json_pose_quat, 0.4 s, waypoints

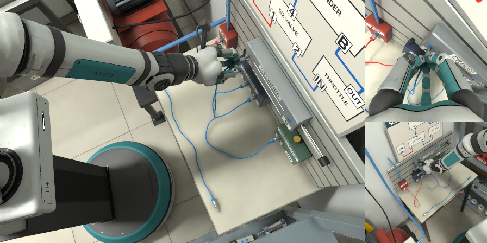R 713 166 237, 77 19 -61, 4 -97 -25, 5, tips 0 -11 146, 10 -4 146, 6 8 145, -7 9 146, -11 -5 146. Camera 594 -171 884, -8 31 -95, 96 -23 -16
{"arm": {"position": [0.713, 0.166, 0.237], "rotation": [0.122, -0.896, 0.037, -0.426], "gripper": 0.005, "thumb": [0.000, -0.011, 0.146], "index": [0.010, -0.004, 0.146], "middle": [0.006, 0.008, 0.145], "ring": [-0.007, 0.009, 0.146], "little": [-0.011, -0.005, 0.146]}}

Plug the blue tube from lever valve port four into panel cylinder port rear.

{"arm": {"position": [0.721, 0.167, 0.237], "gripper": 0.000, "thumb": [0.000, -0.007, 0.144], "index": [0.004, -0.002, 0.142], "middle": [0.003, 0.004, 0.142], "ring": [-0.002, 0.003, 0.142], "little": [-0.004, -0.002, 0.142]}}
